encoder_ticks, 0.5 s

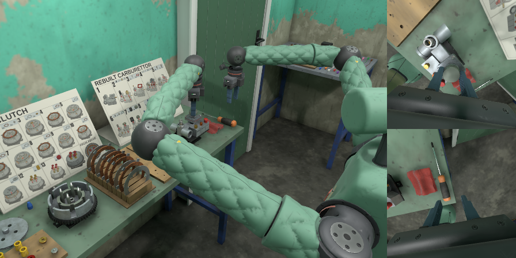R joints 127 58 -118 106 109 -89 -136, 732 -369 972, 0 0 -100, -2 -100 0, 46. L joints 104 11 -90 81 -77 95 -71, 803 -154 970, 0 0 -100, 62 -79 0, 37. Torso joints 450. Base. Camera 49 835 1626, 52 -68 -52, -79 -61 2
3497,2703,710,3250,3289,1030,503,46,3234,2168,1029,2964,1168,3130,1237,37,450,0,0,2048

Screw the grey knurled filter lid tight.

3497,2703,710,3250,3289,1030,503,46,3201,2167,1076,2966,1129,3162,512,0,450,0,0,2048
